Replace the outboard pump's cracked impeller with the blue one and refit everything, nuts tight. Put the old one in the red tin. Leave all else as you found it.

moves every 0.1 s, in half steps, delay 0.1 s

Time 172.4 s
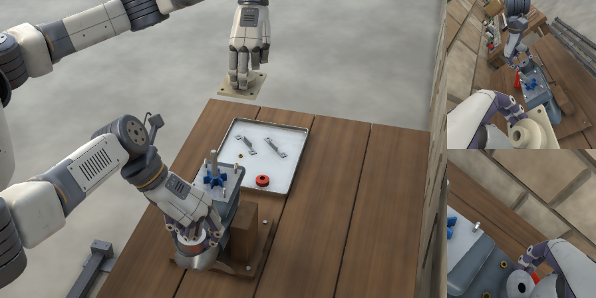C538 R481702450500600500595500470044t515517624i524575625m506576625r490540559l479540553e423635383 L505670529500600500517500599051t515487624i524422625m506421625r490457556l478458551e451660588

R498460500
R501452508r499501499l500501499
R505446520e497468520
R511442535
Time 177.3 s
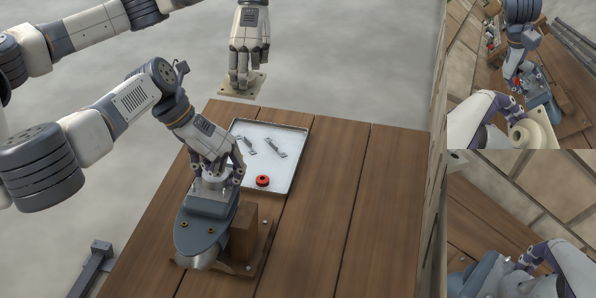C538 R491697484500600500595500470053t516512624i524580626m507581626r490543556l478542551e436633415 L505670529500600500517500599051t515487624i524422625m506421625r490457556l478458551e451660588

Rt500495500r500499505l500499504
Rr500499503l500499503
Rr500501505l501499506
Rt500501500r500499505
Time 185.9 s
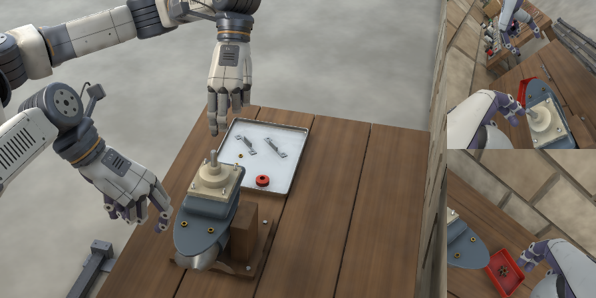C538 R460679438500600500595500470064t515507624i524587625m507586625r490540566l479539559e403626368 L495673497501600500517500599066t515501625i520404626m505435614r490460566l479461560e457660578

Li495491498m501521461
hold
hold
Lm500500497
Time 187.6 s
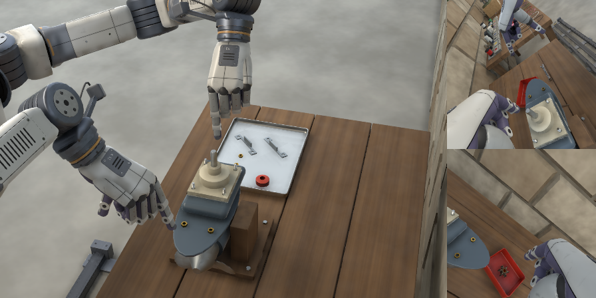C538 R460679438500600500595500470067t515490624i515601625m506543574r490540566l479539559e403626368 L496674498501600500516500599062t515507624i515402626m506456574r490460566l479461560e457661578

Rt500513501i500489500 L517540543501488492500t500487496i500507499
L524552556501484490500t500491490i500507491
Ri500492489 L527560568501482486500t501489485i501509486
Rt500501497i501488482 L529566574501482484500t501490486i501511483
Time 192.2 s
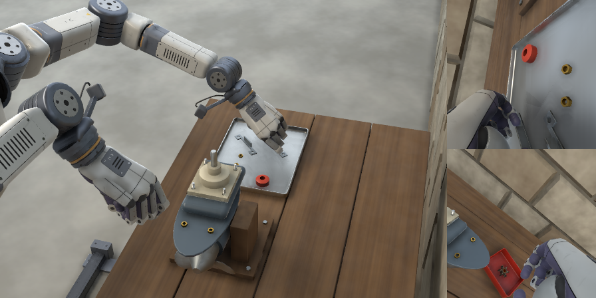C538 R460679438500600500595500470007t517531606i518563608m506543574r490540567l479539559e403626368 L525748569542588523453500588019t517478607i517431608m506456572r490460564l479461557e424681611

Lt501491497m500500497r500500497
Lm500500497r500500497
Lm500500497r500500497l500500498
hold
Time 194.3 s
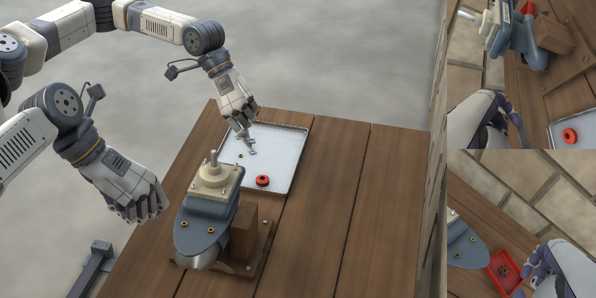C538 R460679438500600500595500470007t517531606i518563608m506543574r490540567l479539559e403626368 L506709536548588502496500600019t517477607i518431608m506455563r490457556l478458551e424673612

L457434433500526500500
L459434433498526500500
L459438433498526502500
L459440431500526502500
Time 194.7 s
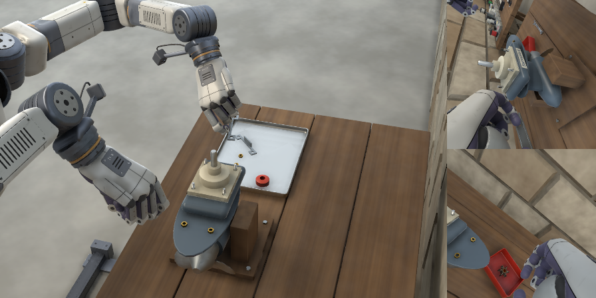C538 R460679438500600500595500470007t517531606i518563608m506543574r490540567l479539559e403626368 L497695521548588492516500599019t517477607i518431608m506455563r490457556l478458551e432671608

L461450425500522500500
L462468415500514500500e547490461
L463486408500508500500
L467500408
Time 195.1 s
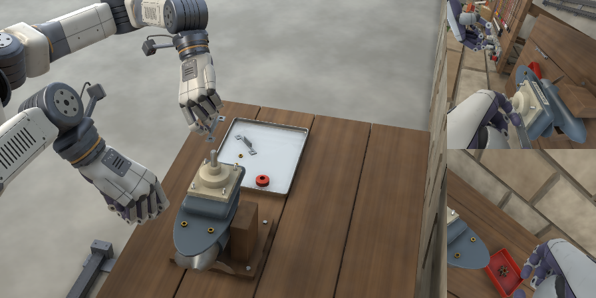C538 R460679438500600500595500470007t517531606i518563608m506543574r490540567l479539559e403626368 L488686503546588486529500596019t517477607i518431608m506455563r490457556l478458551e442669598

L472508418
L477508435
L485512459
L495524482
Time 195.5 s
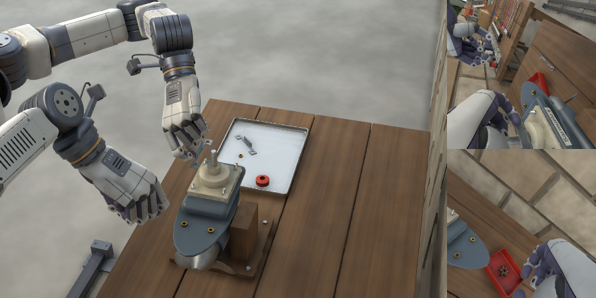C538 R460679438500600500595500470007t517531606i518563608m506543574r490540567l479539559e403626368 L483687487546588486530499595019t517477607i518431608m506455563r490457556l478458551e450670589

L498528498
L500522502
L500514502
hold
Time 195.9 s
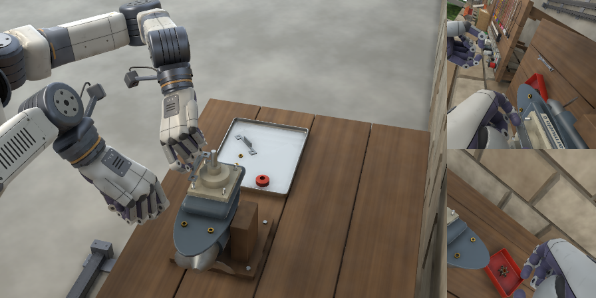C538 R460679438500600500595500470007t517531606i518563608m506543574r490540567l479539559e403626368 L482692486546588486530500595019t517477607i518431608m506455563r490457556l478458551e450672590

L500502500
hold
hold
L500502500498500498500
L498504500498502494500
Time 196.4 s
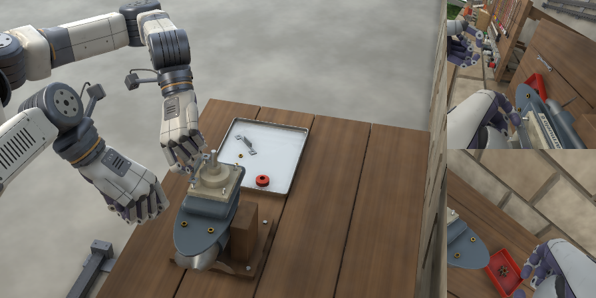C538 R460679438500600500595500470007t517531606i518563608m506543574r490540567l479539559e403626368 L482693486546588486530500595019t517477607i518431608m506455563r490457556l478458551e449672590

L498504502
L500506500
L500506500
L500506500
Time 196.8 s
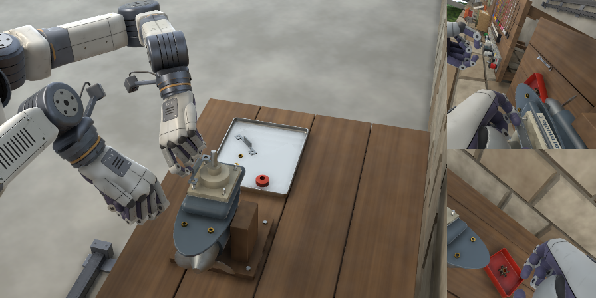C538 R460679438500600500595500470007t517531606i518563608m506543574r490540567l479539559e403626368 L482694486548586484531500595019t517477607i518431608m506455563r490457556l478458551e449673591

hold
hold
hold
L500506500
L500510500
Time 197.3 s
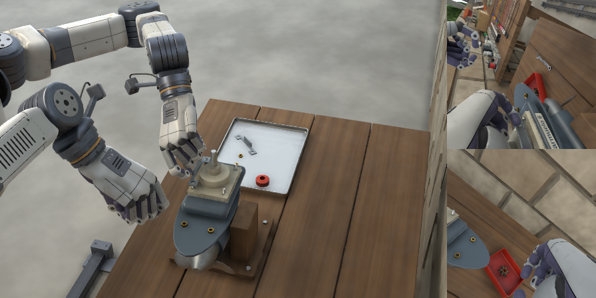C538 R460679438500600500595500470007t517531606i518563608m506543574r490540567l479539559e403626368 L482694486548586484531500595019t517477607i518431608m506455563r490457556l478458551e449673591

L500510500e498496502
L500508500
L500504500
L500504500
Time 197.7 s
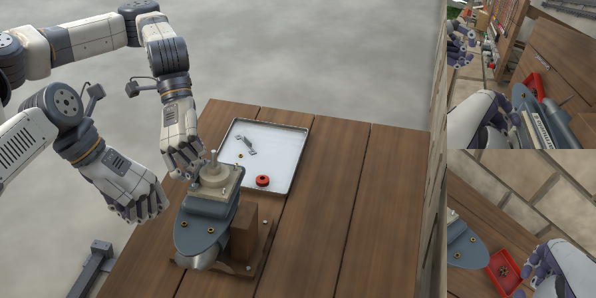C538 R460679438500600500595500470007t517531606i518563608m506543574r490540567l479539559e403626368 L482697486548586484531500595019t517477607i518431608m506455563r490457556l478458551e448673591

hold
hold
hold
Lt500496498i500505498
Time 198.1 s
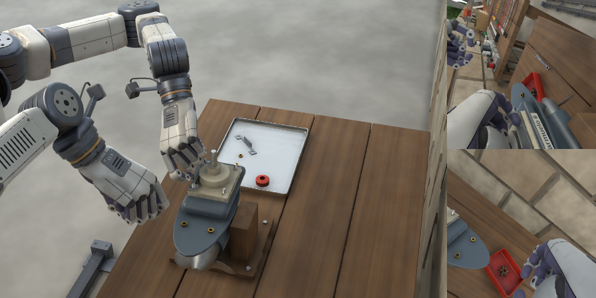C538 R460679438500600500595500470007t517531606i518563608m506543574r490540567l479539559e403626368 L482697486548586484531500595019t517477607i518431608m506455563r490457556l478458551e448673591

Lt500500499i500501500
Lt500502500i500498500
Lt499505501i500496500
Lt500504501i500495500
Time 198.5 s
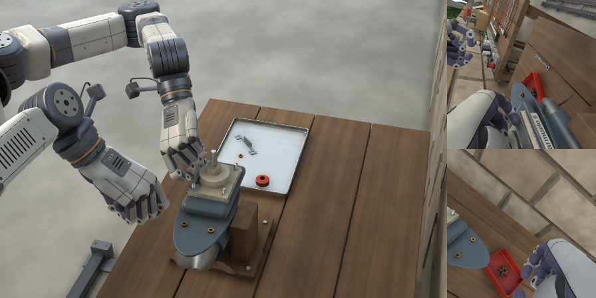C538 R460679438500600500595500470007t517531606i518563608m506543574r490540567l479539559e403626368 L482697486548586484531500595021t517478607i517430608m506455563r490457556l478458551e448673591

Lt499502500i499496500m500501505r500502504l500502504
Lm500501506l500501503
Lm500500506r500502507l501502506
Lt500499499m500500506l500501502
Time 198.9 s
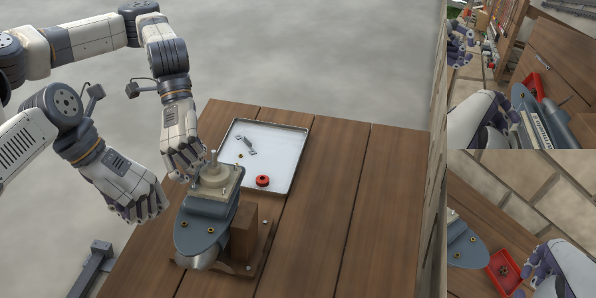C538 R460679438500600500595500470007t517531606i518563608m506543574r490540567l479539559e403626368 L482697486548586484531500595025t516481607i516426608m506456568r490459559l478459554e448673591

Lm500500506r500500504l500500502
L500496500r500500502l500500502
L500490500r500500502
L500476500r500500502
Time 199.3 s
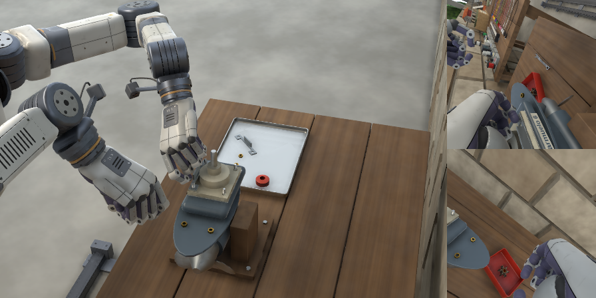C538 R460679438500600500595500470007t517531606i518563608m506543574r490540567l479539559e403626368 L482696486548586484531500595025t516481606i516426608m506456574r490459564l478460557e448673591

L500460500l500500502
L505460516
L515474543
L525484572l501501501
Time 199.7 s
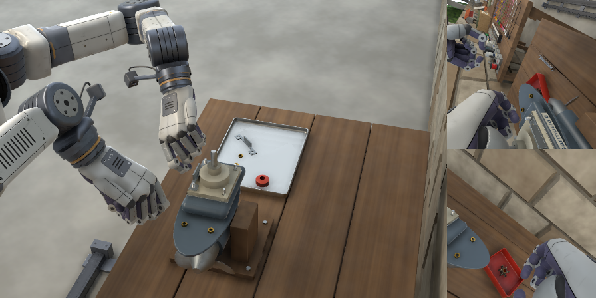C538 R460679438500600500595500470007t517531606i518563608m506543574r490540567l479539559e403626368 L483689488548586484531500595025t516480606i516426608m506456574r490459566l478460559e447670593

L531488592
L533500602500496504500
L533516600501488508500
L533536594499480512500
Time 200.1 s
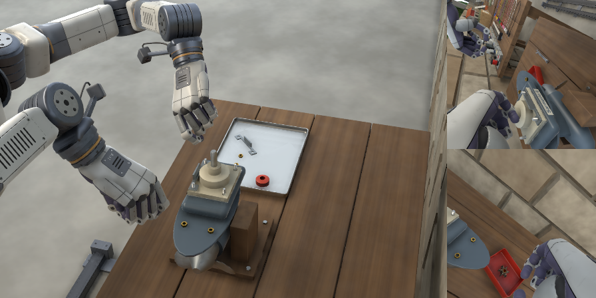C538 R460679438500600500595500470007t517531606i518563608m506543574r490540567l479539559e403626368 L489688508547587485529501596025t516480606i516426608m506456574r490459566l479461560e435671605

L532554586499474518500
L532562582499472520500
L530566582499472520500e464496525
L530566580499472520500
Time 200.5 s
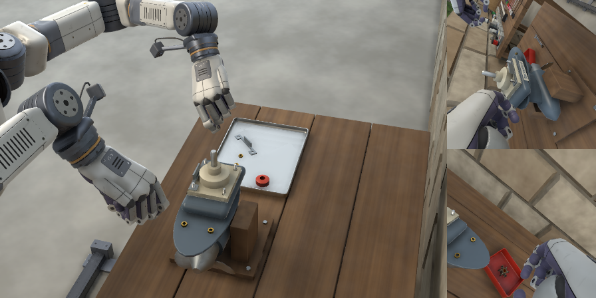C538 R460679438500600500595500470007t517531606i518563608m506543574r490540567l479539559e403626368 L496700528537593492510505599025t516480606i516426608m506456574r490459566l479461560e426672611

L530564580499470520500
L530568582499470520500
L530568582499470520500
L530566582499472520500
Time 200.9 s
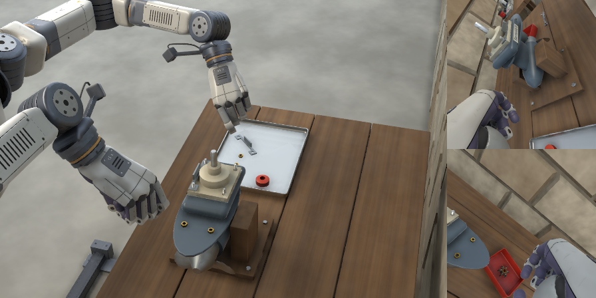C538 R460679438500600500595500470007t517531606i518563608m506543574r490540567l479539559e403626368 L501715546523597498487506599025t516480606i516426608m506456574r490459566l479461560e421673614

L530566582499472520500
L530564580499472518500
L527562576499472518500
L525554566499476516500
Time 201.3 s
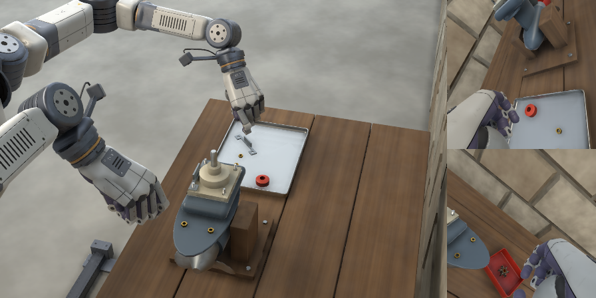C538 R460679438500600500595500470007t517531606i518563608m506543574r490540567l479539559e403626368 L507729564508600500465503594025t516480606i516426608m506456574r490459566l479461560e421675613

L520542551501482512500
L512532531501488508500
L505528516
L500522504
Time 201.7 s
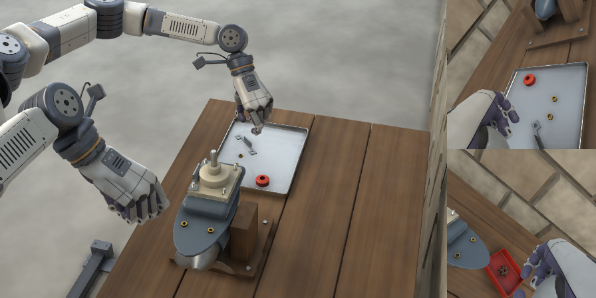C538 R460679438500600500595500470007t517531606i518563608m506543574r490540567l479539559e403626368 L510738574499600499454500589025t516480606i516426608m506456574r490459566l479461560e424678612

hold
hold
hold
hold
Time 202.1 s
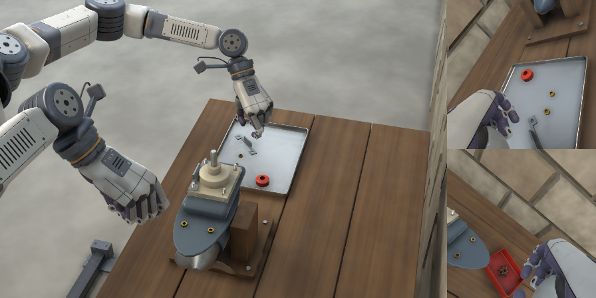C538 R460679438500600500595500470007t517531606i518563608m506543574r490540567l479539559e403626368 L510740574500600500454500589025t516480606i516426608m506456574r490459566l479461560e424678612

L500514500
L498528500
L498532500e502500498
L498526500
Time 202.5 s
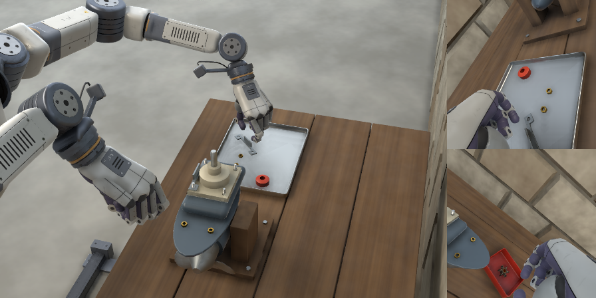C538 R460679438500600500595500470007t517531606i518563608m506543574r490540567l479539559e403626368 L510745574499600500454500589025t516480606i516426608m506456574r490459566l479461560e424679611

L500516500
L500512500
hold
hold
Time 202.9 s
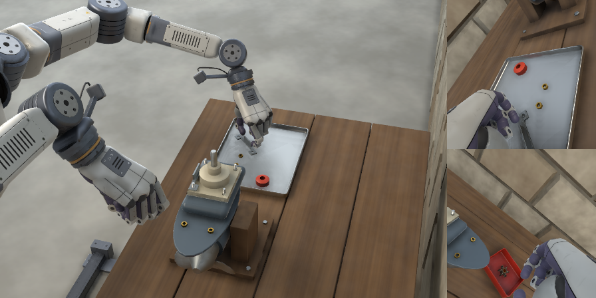C538 R460679438500600500595500470007t517531606i518563608m506543574r490540567l479539559e403626368 L510748574500600500454500589025t516480606i516426608m506456574r490459566l479461560e424680611

hold
Lt501496500i501505500
hold
Li500505500
Lt500498500i500505500
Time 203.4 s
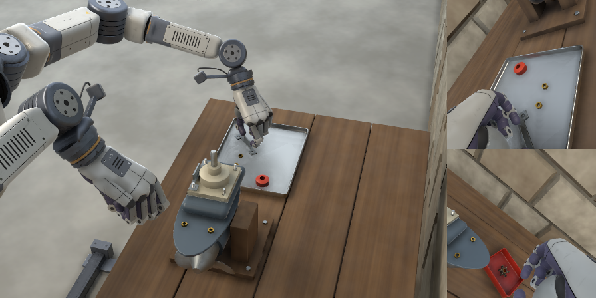C538 R460679438500600500595500470007t517531606i518563608m506543574r490540567l479539559e403626368 L510748574500600500454500589019t517477606i517430608m506456574r490459566l479461560e424680611

Lt499500500i500501500
Lt500499499i501503498m500500499l500500499
Lt500495498i501506497m500500497r500500497l500500497
Lt501492498i501508497l501500497
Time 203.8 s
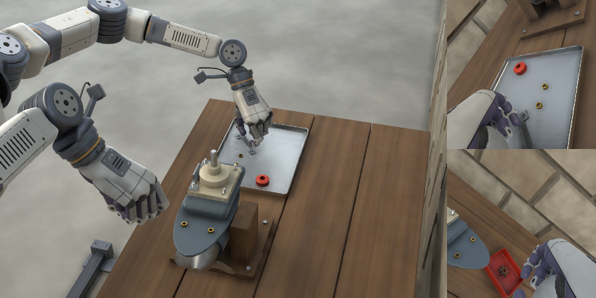C538 R460679438500600500595500470007t517531606i518563608m506543574r490540567l479539559e403626368 L510748574500600500454500589019t517477606i517431607m506456573r490459565l479461559e424680611

Lm500500497r500500497
Lt501491497i502509497m500500497r500500497l501499497
Lm500500497
Lm500500497r500500497
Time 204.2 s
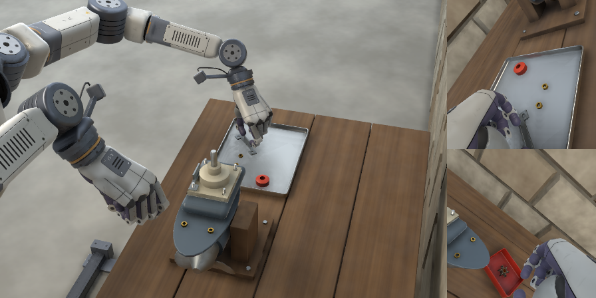C538 R460679438500600500595500470007t517531606i518563608m506543574r490540567l479539559e403626368 L510748574500600500454500589018t517477607i518431608m506456569r490459561l479460555e424680611

Lt500491497m500500497r500500497l500500498
L500498500
L500490500m500500497r500499497l500500498
L500476500
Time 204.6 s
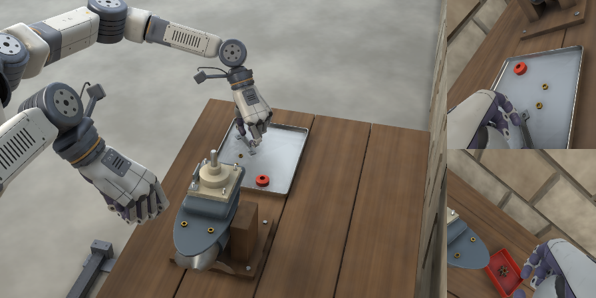C538 R460679438500600500595500470007t517531606i518563608m506543574r490540567l479539559e403626368 L510747574500600500454500589018t517477607i518431608m506456566r491459558l479460553e424679611

L500460500
L499452488500504500500m500499498r499499499l500499499
L498456468502510500500
L498456446500518500500
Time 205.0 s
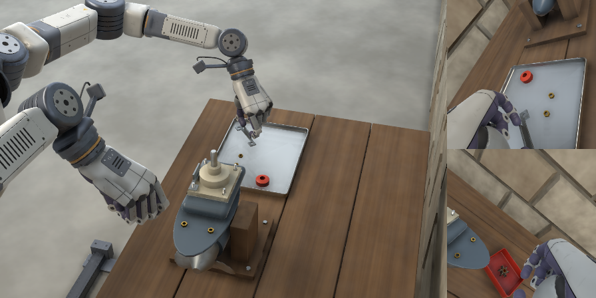C538 R460679438500600500595500470007t517531606i518563608m506543574r490540567l479539559e403626368 L509738571500600500457500590019t517477607i518431608m506455563r490458557l479460552e424677612

L499446432500522500500r500499499l500499499
L497438424500524500500
L494434418500526500500
L496434418500526500500
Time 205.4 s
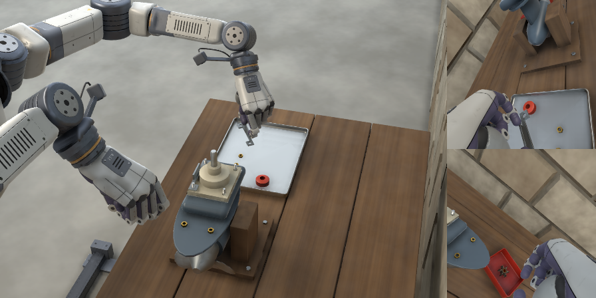C538 R460679438500600500595500470007t517531606i518563608m506543574r490540567l479539559e403626368 L509727557500600500471500596019t517477607i518431608m506455563r490457556l478459551e428677609

L496436418500526502500e544488467
L496436420500526502500e547482463
L496436420500526500500
L496436420500526500500
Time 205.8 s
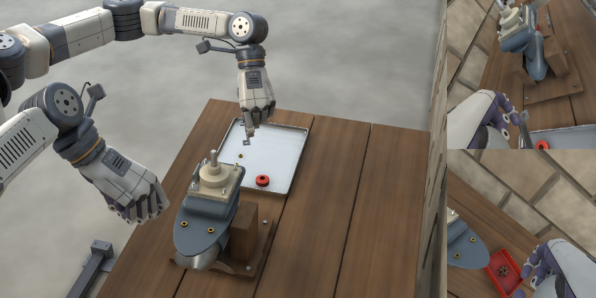C538 R460679438500600500595500470007t517531606i518563608m506543574r490540567l479539559e403626368 L508711537500600501494499600019t517477607i518431608m506455563r490457556l478459551e440674600

L496436420498526500500
L496436420498526500500
L496436420500526500500
L496436418500526500500
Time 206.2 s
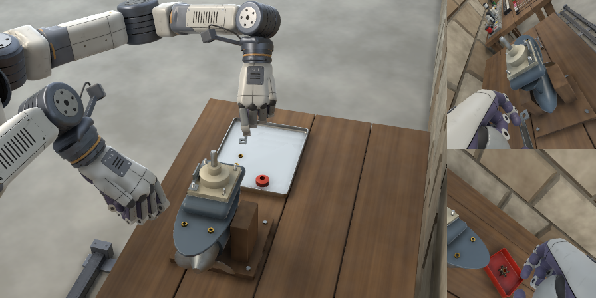C538 R460679438500600500595500470007t517531606i518563608m506543574r490540567l479539559e403626368 L508697520500600500514500599019t517477607i518431608m506455563r490457556l478459551e451670588

L494438416500526500500e545468429
L488450413500522500500e539472431
L481468407500514500500e531478436
L477486405500508500500t502491497i501509497e522486446
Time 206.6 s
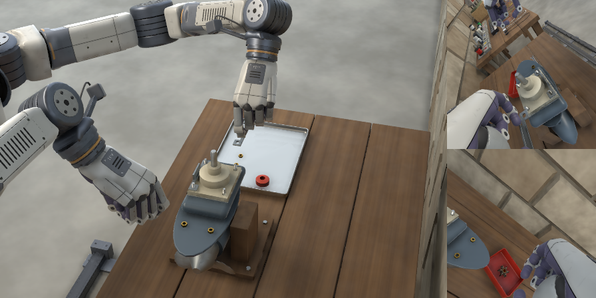C538 R460679438500600500595500470007t517531606i518563608m506543574r490540567l479539559e403626368 L506686500500600500529500596019t517477607i518431608m506455563r490457556l478459551e460664573

L473500408
L472506418
L477508433
L485512459
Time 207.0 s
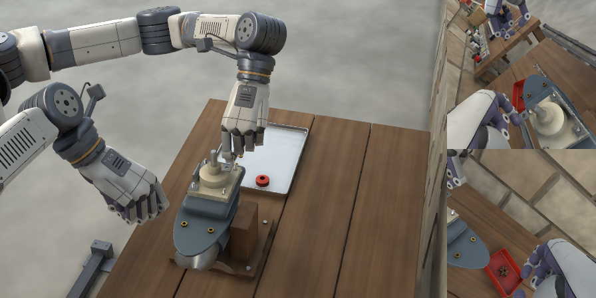C538 R460679438500600500595500470007t517531606i518563608m506543574r490540567l479539559e403626368 L500686482500600501531499595019t518477607i518431608m506455563r490457556l478459551e463664564

L495524482
L500528498
L500524502
L500512502
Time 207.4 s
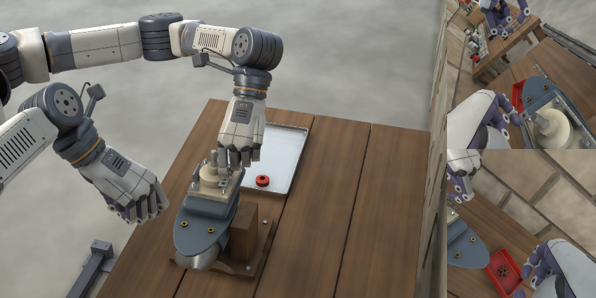C538 R460679438500600500595500470007t517531606i518563608m506543574r490540567l479539559e403626368 L500691480500600500531500595019t518477607i518431608m506455563r490457556l478459551e463667563

hold
L500500500
hold
hold
L502502500500500504500
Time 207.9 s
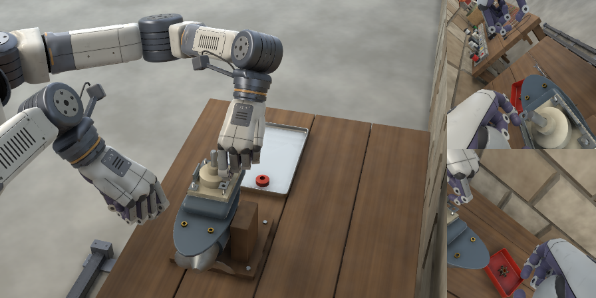C538 R460679438500600500595500470007t517531606i518563608m506543574r490540567l479539559e403626368 L500692480500600500531500595019t518477607i518431608m506455563r490457556l478459551e463667563

L504504500500502506500
L502506498502502504500
L500506500
L500506500
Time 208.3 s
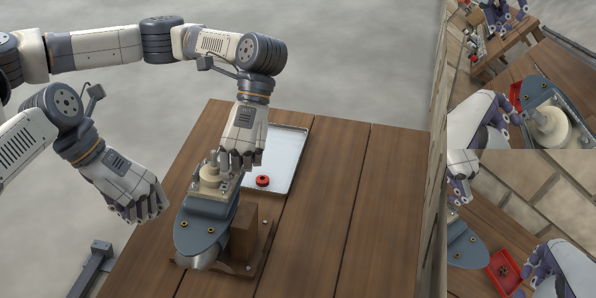C538 R460679438500600500595500470007t517531606i518563608m506543574r490540567l479539559e403626368 L500693480497600501531500595019t518477607i518431608m506455563r490457556l478459551e464668562

L500506500
L500504500
hold
hold
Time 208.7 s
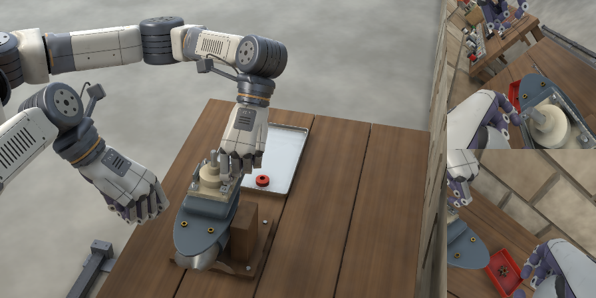C538 R460679438500600500595500470007t517531606i518563608m506543574r490540567l479539559e403626368 L500694480497600501531500595019t518477607i518431608m506455563r490457556l478459551e464668562

L500504500
L500508500
L500510500
L500508500
L500506500
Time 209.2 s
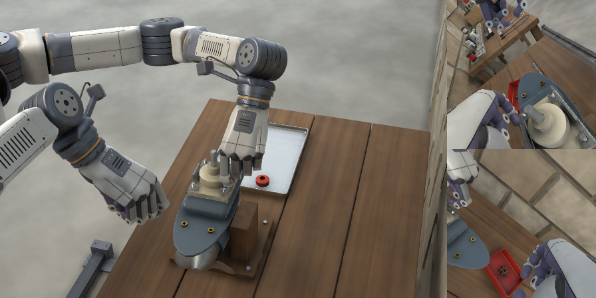C538 R460679438500600500595500470007t517531606i518563608m506543574r490540567l479539559e403626368 L500696480497600501531500595019t518477607i518431608m506455563r490457556l478459551e464669562

L500504500
hold
hold
hold
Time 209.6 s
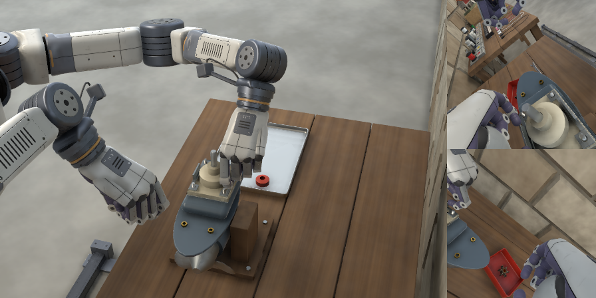C538 R460679438500600500595500470007t517531606i518563608m506543574r490540567l479539559e403626368 L500696480497600501531500595019t518477607i518431608m506455563r490457556l478459551e464669562

R513510515 Lt500495498i500505498
R528522534 Lt501500500i500501500
R546534553 Lt500502500i500498500
R555544564 L502500502t499505501i500495500
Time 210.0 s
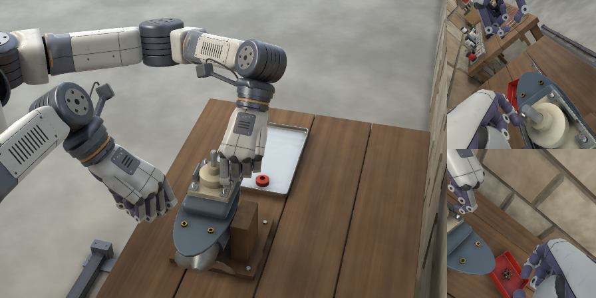C538 R466683444500600500595500470007t517531606i518563608m506543574r490540567l479539559e411626374 L500696480497600501531500595019t519477607i517431608m506455563r490457556l478459551e464669562

R553554564 L500492502t499504500m500500501
R544558561 L500482500t499501500m500501505r500503503l501502503
R531556546 L498468498t499499499m500502507r500502506l500502505e502478498
R518550529e528518534 L500460504m500502508r500501505l500501504
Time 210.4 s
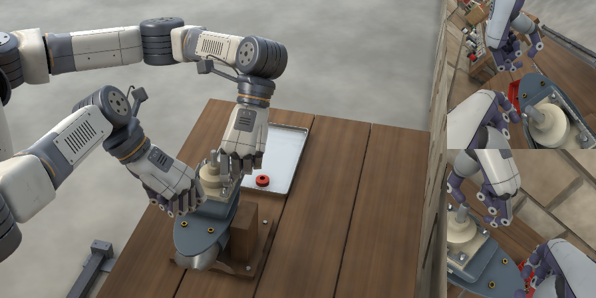C538 R476695457499600500595501470007t517531606i518563608m506543574r490540567l479539559e424631387 L500693480497600501531500595024t517480607i517426608m506456567r490460559l479460553e464667562

R507540514e515512517 L504470530i499500499m500500506r500500503l500501505
R500528504 L508486560m500499504r500500502
R498516502 L514496589r500500502l501500504
L517500603r500500502l501500502
